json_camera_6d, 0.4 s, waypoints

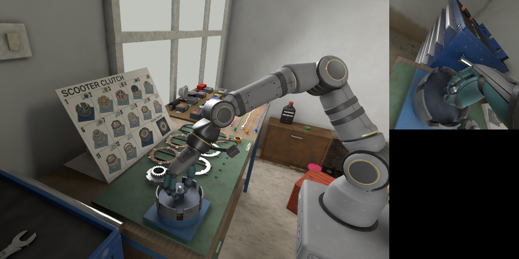R -37 154 532, -8 90 43, -82 19 -55, 16, tips 13 24 104, 20 53 106, 5 52 105. Base. Camera 1279, 7 -89 -45
{"arm": {"position": [-0.037, 0.154, 0.532], "rotation": [0.574, 0.394, -0.718, -0.815, 0.188, -0.548], "gripper": 0.016, "thumb": [0.013, 0.024, 0.104], "index": [0.020, 0.053, 0.106], "middle": [0.005, 0.052, 0.105]}, "base": [0.000, 0.000, 0.000]}

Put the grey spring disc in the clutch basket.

{"arm": {"position": [-0.037, 0.155, 0.533], "rotation": [0.574, 0.394, -0.718, -0.815, 0.188, -0.548], "gripper": 0.002, "thumb": [0.015, 0.044, 0.097], "index": [0.018, 0.041, 0.102], "middle": [0.004, 0.043, 0.101]}, "base": [0.000, 0.000, 0.000]}
